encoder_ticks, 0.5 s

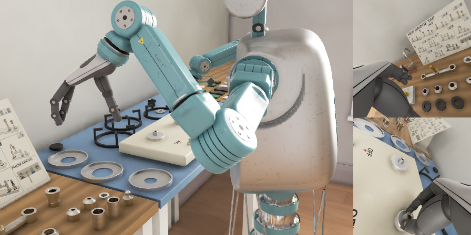R joints 71 88 -82 129 75 -38 3, 400 -298 76, 0 1 -100, 76 65 0, 5, tips 15 32 124, 17 61 126, 6 44 65. L joints 13 81 42 115 79 -105 29, 389 488 341, 0 0 -100, -97 -25 0, 96, tips 15 12 123, 21 -106 124, 4 -106 125. Torso joints 263. Base. Camera -2 1256 628, 24 -91 -33, -97 -25 -2
2860,3046,1119,3515,2902,1611,2085,5,15,32,124,17,61,126,6,44,65,2195,2968,2531,3362,2945,859,2382,96,15,12,123,21,-106,124,4,-106,125,263,0,0,2048

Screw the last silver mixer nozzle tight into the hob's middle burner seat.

2860,3049,1120,3511,2905,1612,2084,19,14,23,124,16,72,125,6,44,67,2195,2969,2531,3362,2945,859,2382,96,15,12,123,21,-106,124,4,-106,125,263,0,0,2048
